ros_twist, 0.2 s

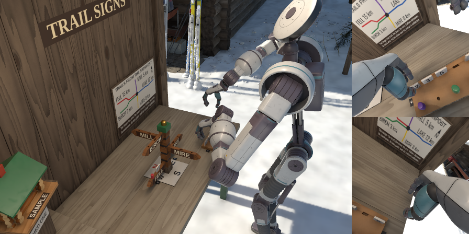R 531 -278 153, 1 0 -100, 100 0 1, 52, tips 21 22 154, 30 94 155, 6 94 154. L 468 -8 76, 0 0 -100, -100 -1 0, 26, tips 21 -34 154, 30 -81 154, 6 -81 154. Base. Camera -112 1559 1347, 38 -74 -56, -90 -43 -3

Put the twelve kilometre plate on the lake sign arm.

right_twist: {linear: {x: 0.000, y: 0.000, z: 0.000}, angular: {x: 0.00, y: 0.00, z: 0.00}}
right_gripper: {position: 0.052}
right_thumb: {thumb_x: 0.000, thumb_y: 0.000, thumb_z: 0.000}
right_index: {index_x: 0.000, index_y: 0.000, index_z: 0.000}
right_middle: {middle_x: 0.000, middle_y: 0.000, middle_z: 0.000}
left_twist: {linear: {x: -0.002, y: -0.001, z: -0.026}, angular: {x: 0.00, y: 0.00, z: 0.00}}
left_gripper: {position: 0.026}
left_thumb: {thumb_x: 0.000, thumb_y: 0.000, thumb_z: 0.000}
left_index: {index_x: 0.000, index_y: 0.000, index_z: 0.000}
left_middle: {middle_x: 0.000, middle_y: 0.000, middle_z: 0.000}
cmd_vel: {linear: {x: 0.000, y: 0.000}, angular: {z: 0.00}}
